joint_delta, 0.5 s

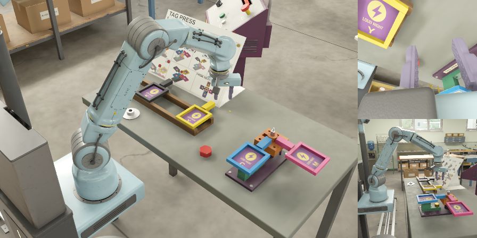R joints 30 26 21 97 -30 70 -70, 541 -125 140, 0 0 -100, 72 -70 0, 41. Torso joints 454. Base. Camera -394 -836 952, 56 55 -62, 70 -72 0

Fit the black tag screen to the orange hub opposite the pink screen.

R346498478528520466805500 B500500500
